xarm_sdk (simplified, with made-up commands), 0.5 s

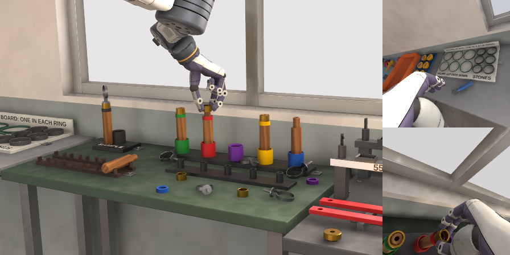R 503 -648 943, 0 0 -100, 26 -97 0, 16, tips 15 29 124, 24 60 126, 5 60 125, -10 43 56, -22 42 51. L 609 -4 1148, 0 0 -100, -100 0 0, 96, tips 15 12 123, 21 -106 124, 4 -106 125, -13 -107 122, -28 -104 102. Base. Camera -955 -277 1220, 95 -21 -22, -23 -97 -3
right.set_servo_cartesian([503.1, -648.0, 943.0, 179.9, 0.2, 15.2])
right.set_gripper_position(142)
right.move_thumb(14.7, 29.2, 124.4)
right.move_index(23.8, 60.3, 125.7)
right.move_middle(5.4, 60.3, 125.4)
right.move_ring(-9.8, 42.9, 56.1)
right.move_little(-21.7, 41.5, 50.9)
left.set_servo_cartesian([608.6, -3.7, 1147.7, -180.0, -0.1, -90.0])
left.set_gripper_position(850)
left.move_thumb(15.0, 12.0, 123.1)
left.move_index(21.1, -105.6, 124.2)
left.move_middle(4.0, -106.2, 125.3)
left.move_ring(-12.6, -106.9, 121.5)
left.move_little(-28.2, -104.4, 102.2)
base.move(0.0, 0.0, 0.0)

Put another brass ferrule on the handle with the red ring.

right.set_servo_cartesian([503.1, -647.8, 938.3, 180.0, 0.4, 15.2])
right.set_gripper_position(260)
right.move_thumb(14.7, 24.6, 124.3)
right.move_index(23.6, 69.3, 125.7)
right.move_middle(5.9, 69.3, 125.5)
right.move_ring(-9.7, 40.7, 62.1)
right.move_little(-21.3, 40.0, 55.8)
left.set_servo_cartesian([609.4, -4.7, 1147.1, -180.0, 0.0, -90.0])
